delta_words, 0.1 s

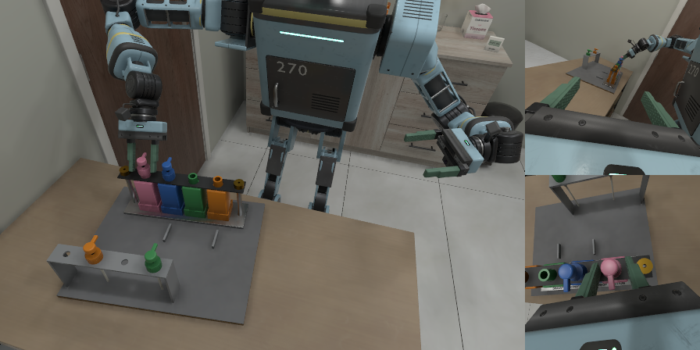R -298 600 657, -3 80 -59, -100 -2 4, 45. L 389 508 622, -99 7 -9, -9 -8 99, 110. Base. Camera 1560, 2 69 73, 100 -3 0

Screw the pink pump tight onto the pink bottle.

R up 2 near 1 tipaway 7 ccw 4 tipleft 1 L right 0 B500500500
